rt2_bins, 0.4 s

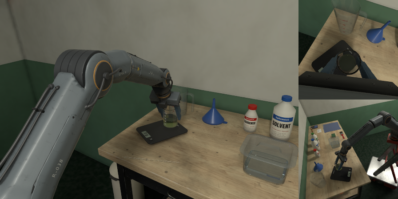R 540 705 98, 28 40 -87, 83 -56 1, 70. Camera 304 -245 619, 13 91 -40, 98 -17 -6

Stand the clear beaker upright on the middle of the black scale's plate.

0 112 150 107 128 128 132 127
